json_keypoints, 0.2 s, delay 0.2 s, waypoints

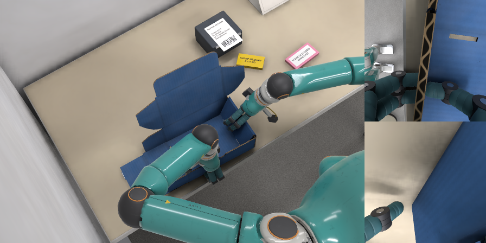R 516 37 830, 35 37 -86, -43 88 21, 66, tips 0 -37 135, 12 49 146, -12 44 147. L 415 206 800, 1 0 -100, 100 2 1, 0, tips 0 7 127, 12 -8 129, -12 -10 129. Base. Camera -159 493 2315, 44 -18 -88, -52 -85 -9
{"right": {"points": [474.1, -8.1, 933.3, 534.4, -1.0, 821.3, 497.6, 74.4, 839.0], "thumb": [0.0, -36.5, 135.0], "index": [11.5, 48.8, 146.2], "middle": [-11.5, 43.8, 146.7]}, "left": {"points": [413.9, 206.7, 920.1, 425.4, 206.7, 800.2, 405.4, 206.3, 799.9], "thumb": [0.0, 6.7, 127.3], "index": [11.5, -8.4, 128.9], "middle": [-11.5, -10.1, 128.6]}, "base": [0.0, 0.0, 0.000]}

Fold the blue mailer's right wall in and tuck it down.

{"right": {"points": [472.3, -9.3, 928.2, 526.1, 13.0, 820.2, 503.9, 57.3, 830.2], "thumb": [0.0, -20.4, 134.5], "index": [11.5, 28.9, 145.1], "middle": [-11.5, 26.0, 144.5]}, "left": {"points": [412.3, 212.8, 910.9, 421.8, 213.8, 790.9, 401.8, 213.2, 791.0], "thumb": [0.0, -7.4, 118.1], "index": [11.5, 3.6, 122.7], "middle": [-11.5, 1.5, 122.5]}, "base": [0.0, 0.1, 0.000]}
